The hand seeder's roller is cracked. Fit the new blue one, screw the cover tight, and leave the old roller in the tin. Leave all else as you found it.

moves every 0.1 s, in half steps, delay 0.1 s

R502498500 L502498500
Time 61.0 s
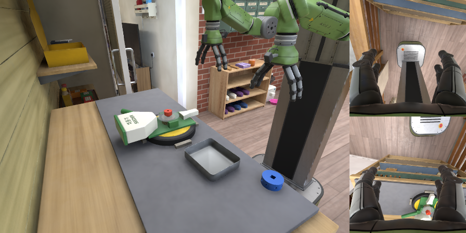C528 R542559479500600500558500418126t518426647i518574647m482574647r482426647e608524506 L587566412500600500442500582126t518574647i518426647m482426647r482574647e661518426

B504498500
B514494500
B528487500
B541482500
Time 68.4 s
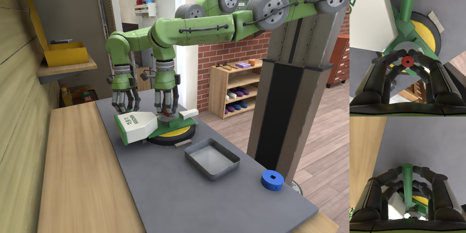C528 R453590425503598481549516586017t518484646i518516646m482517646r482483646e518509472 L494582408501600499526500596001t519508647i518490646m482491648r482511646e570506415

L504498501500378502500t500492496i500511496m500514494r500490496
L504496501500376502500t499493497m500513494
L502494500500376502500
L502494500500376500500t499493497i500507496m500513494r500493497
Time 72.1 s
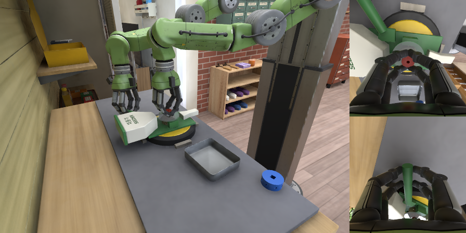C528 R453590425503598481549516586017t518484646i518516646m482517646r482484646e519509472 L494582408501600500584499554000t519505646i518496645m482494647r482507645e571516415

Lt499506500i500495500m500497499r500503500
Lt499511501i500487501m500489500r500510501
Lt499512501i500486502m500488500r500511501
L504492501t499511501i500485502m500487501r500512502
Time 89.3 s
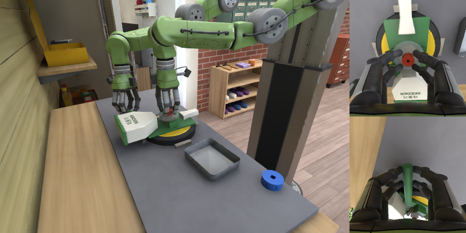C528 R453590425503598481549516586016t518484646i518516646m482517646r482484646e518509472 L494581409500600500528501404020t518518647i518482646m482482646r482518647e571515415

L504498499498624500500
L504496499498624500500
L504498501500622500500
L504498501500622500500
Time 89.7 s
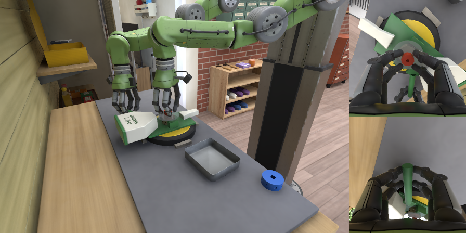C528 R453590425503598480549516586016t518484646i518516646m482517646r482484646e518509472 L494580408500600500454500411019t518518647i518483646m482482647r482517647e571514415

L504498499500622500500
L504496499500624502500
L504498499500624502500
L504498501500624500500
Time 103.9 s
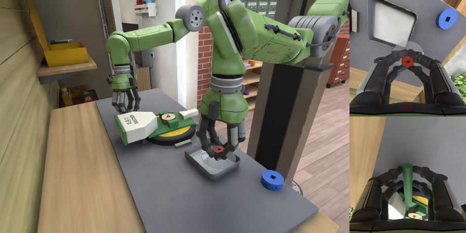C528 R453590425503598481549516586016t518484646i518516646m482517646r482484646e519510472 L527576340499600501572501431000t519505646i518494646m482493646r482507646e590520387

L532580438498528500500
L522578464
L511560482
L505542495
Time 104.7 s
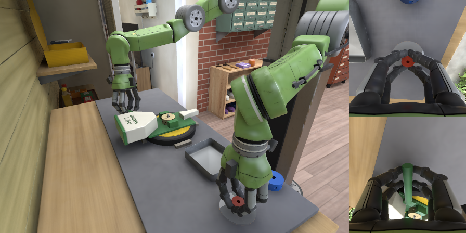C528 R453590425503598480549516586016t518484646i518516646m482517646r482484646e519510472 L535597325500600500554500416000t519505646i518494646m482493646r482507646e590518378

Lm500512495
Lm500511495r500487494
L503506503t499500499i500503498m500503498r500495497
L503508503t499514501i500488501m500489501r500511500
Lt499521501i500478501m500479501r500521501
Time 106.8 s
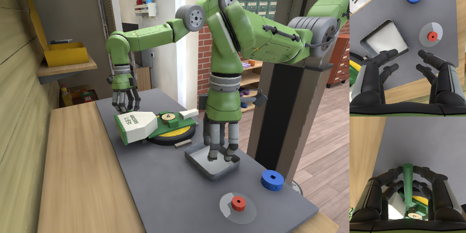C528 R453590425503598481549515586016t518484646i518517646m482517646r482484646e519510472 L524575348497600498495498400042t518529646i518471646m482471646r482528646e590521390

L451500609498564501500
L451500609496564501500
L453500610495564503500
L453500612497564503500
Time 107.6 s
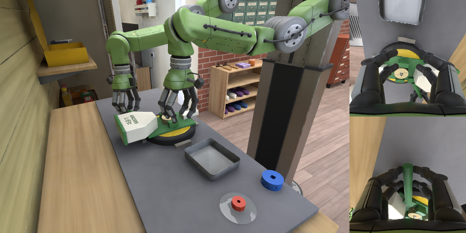C528 R453590425503598481549515586016t518484646i518517646m482517646r482484646e519510472 L502576393493600496418492443042t518529646i518471646m482471646r482528646e583521409

L467498582500518502500
L477498558
L487498536
L496496516
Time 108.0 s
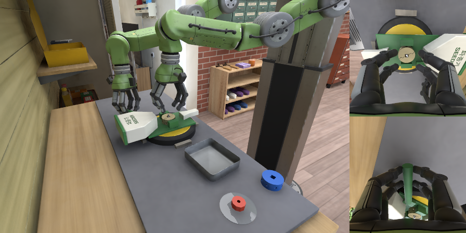C528 R453590425503598480549516586016t518484646i518516646m482517646r482484646e519510472 L494577408493600496412491454042t518529646i518471646m482471646r482528646e577518416

hold
L504500499500500500500
hold
hold
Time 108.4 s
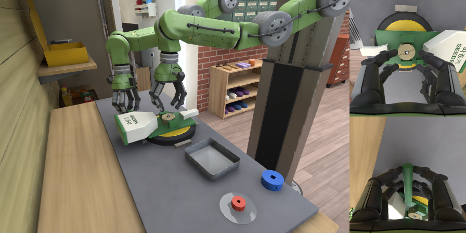C528 R453590425503598481549515586016t518484646i518516646m482517646r482484646e519510472 L494576409492600496412491454042t518529646i518471646m482471646r482528646e576518417

L504510499
L507524498
L507538498
L505542497
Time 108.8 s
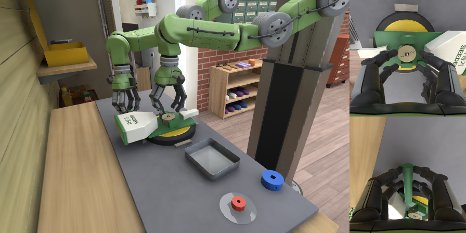C528 R453590425503598480549516586016t518484646i518516646m482517646r482484646e519510472 L494580409493600496412492454042t518529646i518471646m482471646r482528646e576518417

L504538499
L504530499
L504516501
L502502500501500502500
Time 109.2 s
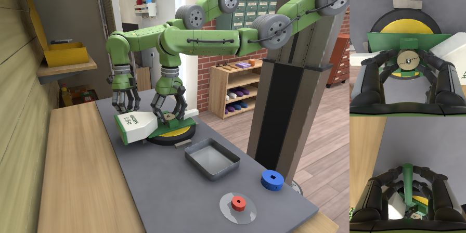C528 R453590425503598480549516586016t518484646i518516646m482517646r482484646e519510472 L494588409493600496412492454042t518529646i518471646m482471646r482528646e576520417

hold
L504498499
Lt500498500i500502500m500502500r500498500
Lt500495500i500505500m500504500r500496500
hold
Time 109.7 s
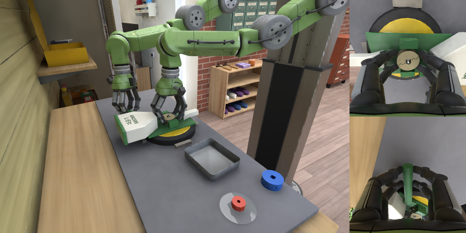C528 R453590425503598480549516586016t518484646i518516646m482517646r482484646e519510472 L494588409492600496412491454040t518528646i518472646m482472646r482528646e577520417

Lt500495500i500504500m500504500r500496500
Lt500501500i500499500m500504500r500501500
Lt500497499i500504499m500503499r500497499
L504496499t500492497i500512496m500510497r500489497
L504486499t500489497i500516496m500513496r500485496
L504472499i500514496
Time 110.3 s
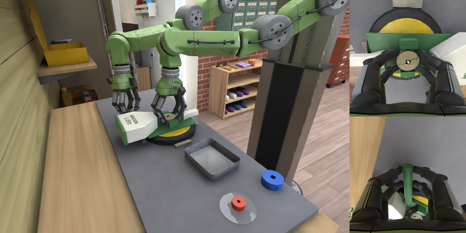C528 R453590425503598480549516586016t518484646i518516646m482517646r482484646e519510472 L494588409492600496412491454034t519525646i518475646m482476646r482525646e577520417

Rr501512496 L504456501
L505446497500504500500
L514440485500518498500
L528444464499534498500t500489497i500515496m500514496r500485496
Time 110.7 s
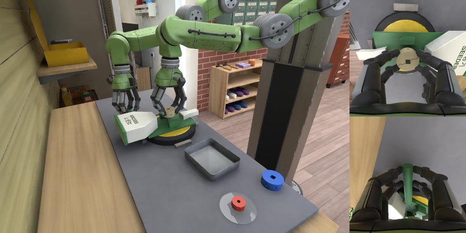C528 R453590425503598480549516586016t518484646i518516646m482517646r482484646e519510472 L494579408492600497411491456032t519524646i518476646m482476646r482524646e577519417

L548468432499556498500t500488496i500517495m500516495r500483495
L568496404501572496500t500487496i500519494m500518494r500481494
L580514390501582496500i500520493r500482494
L579514386500584498500
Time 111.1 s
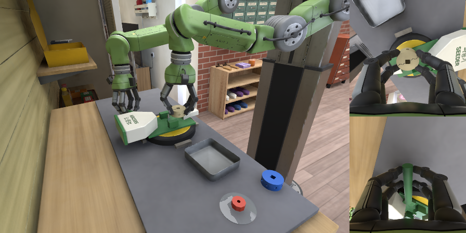C528 R453590425503598480549516586016t518484646i518516646m482517646r482484646e519510472 L503574396492600499401492489032t519524646i518476646m482476646r482523646e584521411

L578516388500584500500
L577516394500580500500
L566524410500570502500
L551528428500556502500
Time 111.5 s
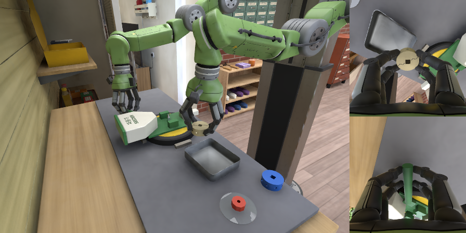C528 R453590425503598480549516586016t518484646i518516646m482517646r482484646e519510472 L521578372493600505414492551032t519523646i518476646m482477646r482523646e594523403

L534532457500532500500
L518526480500512500500
L507514496
Lt499492497i500514496m500512496r500488496
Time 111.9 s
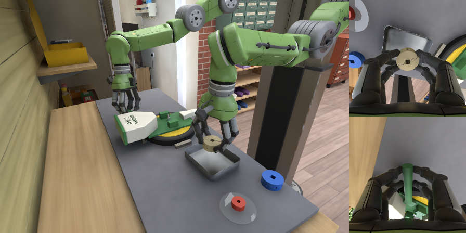C528 R453590425503598481549515586016t518484646i518516646m482517646r482484646e519510472 L526584364494600507426491567032t519523646i518476646m482477646r482523646e597524399

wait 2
L502498500i500513496
hold
L502506500
L502520500500502500500
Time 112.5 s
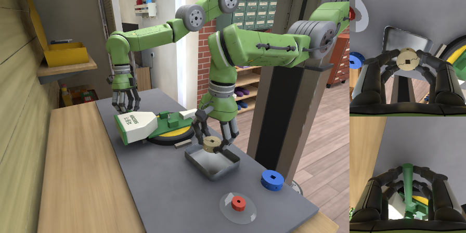C528 R453590425503598480549516586016t518484646i518516646m482517646r482484646e519510472 L526584364494600506426491567032t518524646i518476646m482476646r482524646e597524399

L500536500500504500500
L500550500498506500500
L502550500t500490497i500515495m500514496r500486496
L504538501500502502500t500488497i500518495m500516495r500484495
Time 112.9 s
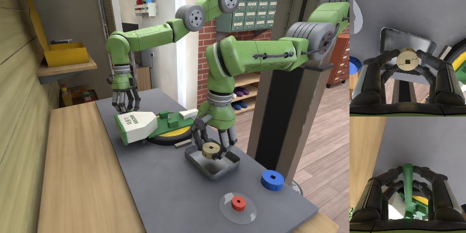C528 R453590425503598480549516586016t518484646i518516646m482517646r482484646e519510472 L526591363495600506428492568032t518524646i518476646m482476646r482524646e596525399

L502518500t500487496i500519494m500518494r500482494
L504508501t500489497i500516495m500515495r500485495
L504500501t500492497i500513496m500512496r500488496
Lt500490497i500515495m500514496r500486496
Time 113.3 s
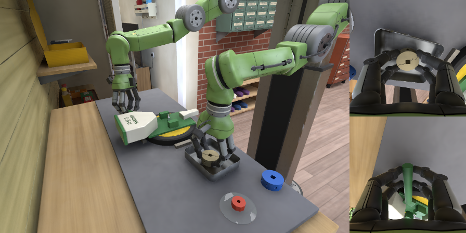C528 R453590425503598480549516586016t518484646i518516646m482517646r482484646e519510472 L526597363494600506428491569032t519524646i518476646m482477646r482523646e596526399

Lt499488497i500517495m500516495r500483495
Lt500494499i500509498m500508498r500491498
Lt500500499i500500501m500500501r500499500
Lt500501500i500499500m500499500r500501500
Lt500501500i500498500m500498500r500501500
L504496501t500502500r500502500
L504484501t500502500i500497500m500497500r500502500
L504462499500498500500t500504500i500496500m500496500r500504500
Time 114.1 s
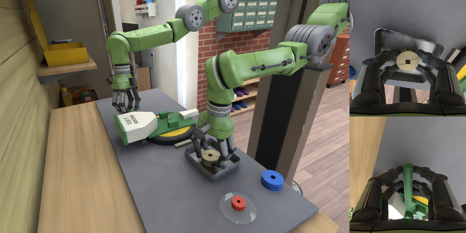C528 R453590425503598480549516586016t518484646i518516646m482517646r482484646e519510472 L526597364494600506428491569037t519526646i518473647m482474646r482526646e596527399

L510438494500494500500t500502500i500497500m500497500
L529438483500472498500t500502500i500498500m500498500
L558460467499436498500i500499500m500498500r500502500
L580484454499410496500i500499500
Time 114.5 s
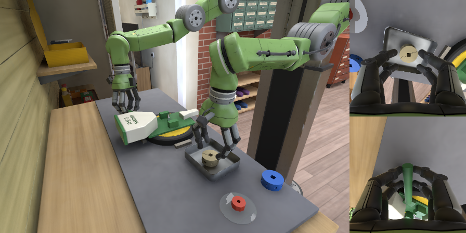C528 R453590425503598480549515586016t518484646i518516646m482517646r482484646e519510472 L527588363493600506426491567043t519529646i518470647m482471646r482529646e599525399

L590498449499400496500t500501500
L591502445499398498500
L590506447498398500500
L583504451500406502500
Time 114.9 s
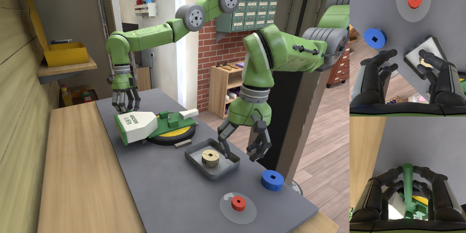C528 R453590425503598480549516586016t518484646i518516646m482517646r482484646e518510472 L544585352493600500400493502045t519531646i518469647m482470646r482531646e609530401

L572504459500418502500
L556502467500438500500
L538502479498460500500
L521500489498478500500
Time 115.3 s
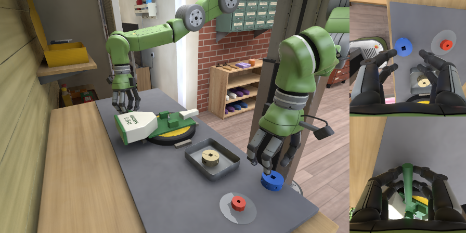C528 R453590425503598480549516586017t518484646i518516646m482517646r482484646e518510472 L559586344493600496416492447045t519531646i518469647m482469646r482531646e617533402

hold
L504498499500498500500
hold
hold
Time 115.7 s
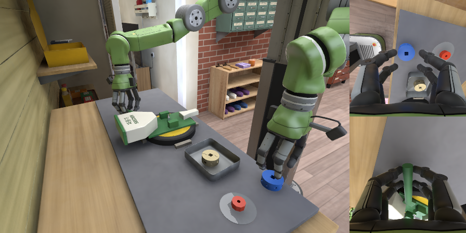C528 R453590425503598480549516586016t518484646i518516646m482517646r482484646e518510472 L562586342493600495421491439045t519531646i518469647m482469646r482531646e618533403

hold
L501500502
hold
L501500502
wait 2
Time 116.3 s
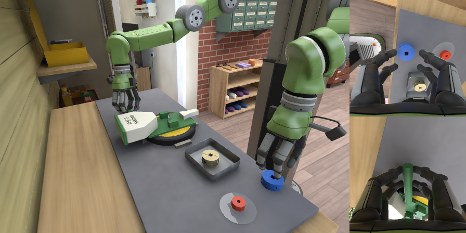C528 R453590425503598480549516586016t518484646i518516646m482517646r482484646e518510472 L561586342493600495421491439045t519531646i518469647m482469646r482531646e618533403

L502498500
L502500500
L502510500
L503522503500498500500
L503536503
L502544500500498500500
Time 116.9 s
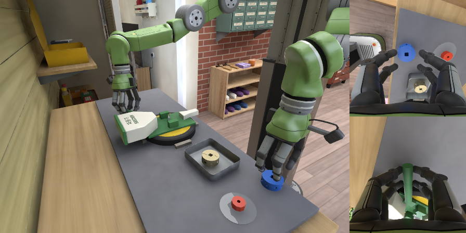C528 R453590425503598480549516586016t518484646i518516646m482517646r482484646e518510472 L561589342493600495422492438045t519531646i518469647m482469646r482531646e618534403

L502540500
L504530501
L504516501
hold
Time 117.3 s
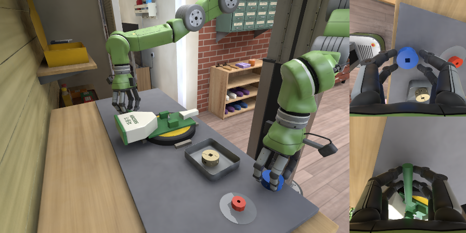C528 R453590425503598481549515586016t518484646i518516646m482517646r482484646e518510472 L561597342494600495422492438045t519531646i518469647m482469646r482531646e618535403

hold
hold
Lt499496500i500505500m500504500r500496500
hold
Lt500496500i500505500m500504500r500496500
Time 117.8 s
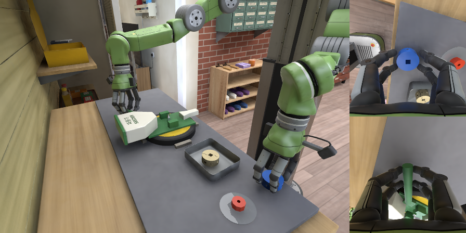C528 R453590425503598480549516586016t518484646i518516646m482517646r482484646e518510472 L561598342493600495422492438045t519531646i518469647m482469646r482531646e618536403

Lt500496500i500505500m500504500r500496500
Lt500496500i500505500m500504500r500496500
Lt500501500i500501500m500504500r500496500
Lt500498499i500504498
L502498500t500492498i500512496m500510497r500489497
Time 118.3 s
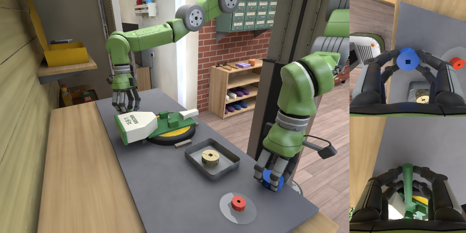C528 R453590425503598480549516586016t518484646i518516646m482517646r482484646e518510472 L561597342493600495422492438035t518526647i518475647m482475647r482526647e618536403

L502488500t500489497i500515495m500513496r500486496
L502472500m500513496
L501446502r500487496
L496424507i500514496
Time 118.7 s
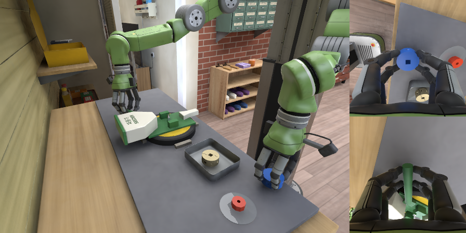C528 R453590425503598481549515586016t518484646i518516646m482517646r482484646e518510472 L561596342493600495422492438032t519524646i518476646m482476646r482524646e618535403

L482410520500504500500i500515496m500513496r500486496
L465410539500506500500t500489497i500517495m500516495r500484495
L441430561500508500500t500488496i500519494m500518494r500482494
L424458580500508498500t500487496i500520494r500481494
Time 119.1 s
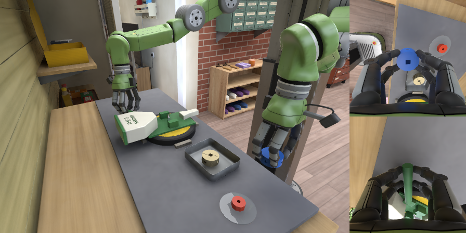C528 R453590425503598481549515586016t518484646i518516646m482517646r482484646e518510472 L558579346493600494421491439032t519524646i518476646m482476646r482524646e616532403

L413480589502510499500
L411490591502510500500t500489497i500516495m500515495r500484495
L412494593501508502500t500488496i500519494m500517494r500482494
L412496593501508502500i500520493m500518494r500481493
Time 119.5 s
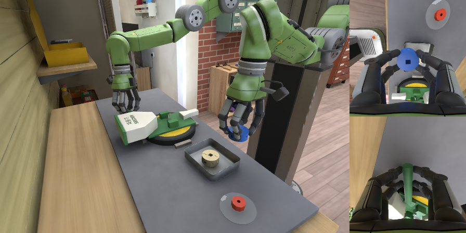C528 R453590425503598481549515586016t518484646i518516646m482517646r482484646e518510472 L540573363493600495417492445031t519524646i518477646m482477646r482524646e609529405

L412496593502510500500t499487496
L410494593502510500500
L410494595501508502500
L410494595500508502500
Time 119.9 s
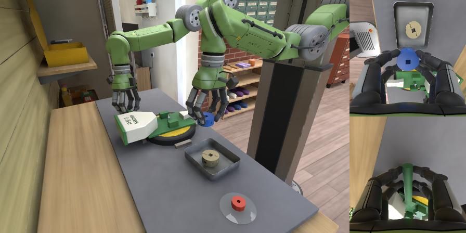C528 R453590425503598481549516586016t518484646i518516646m482517646r482484646e519510472 L521573381494600496414492450031t519524646i518477646m482477646r482524646e597526408

L410496593500508502500
L414496587501506502500
L427506576
L445516560
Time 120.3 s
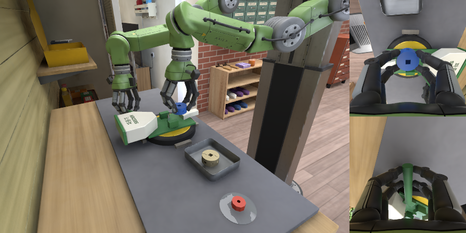C528 R453590425503598480549516586016t518484646i518516646m482517646r482484646e519510472 L502572400494600496411493454031t518524646i518477646m482477646r482524646e582520414

L470526536
L488524514
L500516500
Lt500490497i500517495m500515495r500485495
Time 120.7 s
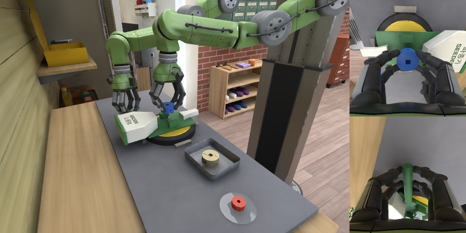C528 R453590425503598480549516586016t518484646i518516646m482517646r482484646e519510472 L493577409494600496411492455031t518524646i518477646m482477646r482524646e575517417

Lt500492497i500514496m500512496r500488496
hold
L504498499500500502500
Lt500491498i500513496r500487496
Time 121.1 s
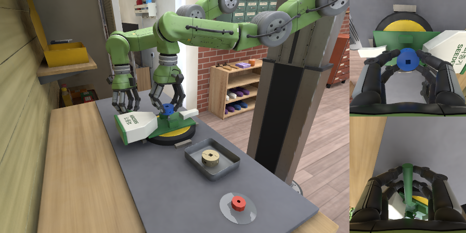C528 R453590425503598480549516586016t518484646i518516646m482517646r482484646e519510472 L493578408493600496411492454032t519524646i518477646m482477646r482524646e575517417

L506500500
L506502500
L509506498500502500500
L506508500
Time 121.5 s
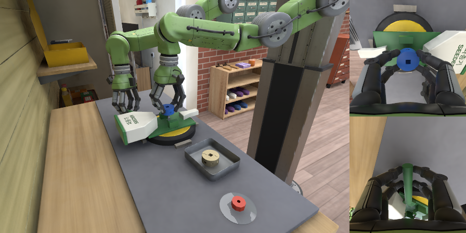C528 R453590425503598480549516586016t518484646i518516646m482517646r482484646e519510472 L494578408492600496411491455032t519524646i518476646m482477646r482524646e576518417

L506510500
L504510501
L504510499
L504510499
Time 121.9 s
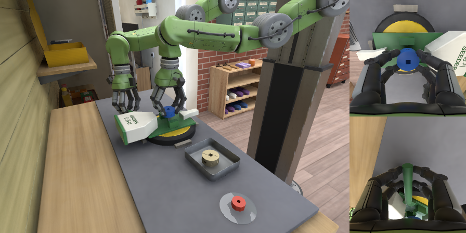C528 R453590425503598480549516586016t518484646i518516646m482517646r482484646e519510472 L494580408492600496411491455032t519524646i518476646m482477646r482524646e577519417

L504510499
L504510501
L502508500
L504510499
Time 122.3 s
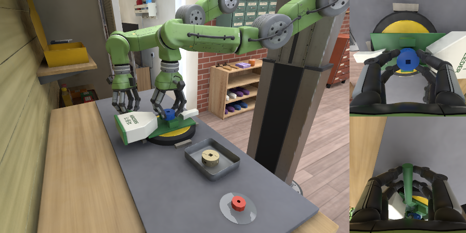C528 R453590425503598480549516586016t518484646i518516646m482517646r482484646e519510472 L494583408492600496411491455032t519524646i518476646m482477646r482524646e577519417

L504510499
L504510499
L504510499
L504510499
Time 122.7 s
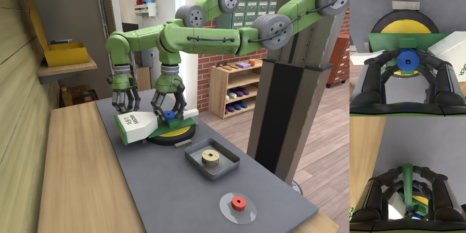C528 R453590425503598480549516586016t518484646i518516646m482517646r482484646e519510472 L494586408492600496411492455032t519524646i518476646m482477646r482524646e577520417

L504510499
Ri501487495m501488496r501513495 L504508499t499491497i501514496m501512496r501486496
Lt499489496i501516494m501515495r501484495
L502500499t499488496i501518494m501517495r501482495
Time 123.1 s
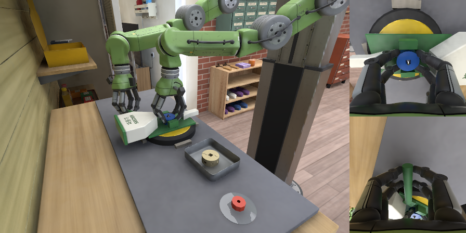C528 R453590425503598480549516586016t518484646i518516646m482517646r482484646e519510472 L494588408492600496411492455032t519524646i518476646m482477646r482524646e576520417

Li501518494m501517494r501482494
Lt500488496i501518494r501482494
Lt500492498i500512497m500511497r500488497
Lt500498499i500503499m500503499r500497499
Lt500501500i500499500m500499500r500501500
Lt500501500i500499500m500499500r500501500
L504496499t500502500i500498500m500498500r500502500
L504484499t500502500i500498500m500498500r500502500
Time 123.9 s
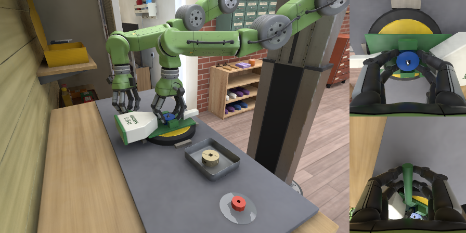C528 R453590425503598480549516586017t518484646i518516646m482517646r482484646e519510472 L494588408492600496411492455035t519525646i518475646m482475646r482526646e576520417

L505464497t500502500m500498500r500502500
L509434490
L518426470500496500500i500499500
L536446431502488499500i500498500m500499500
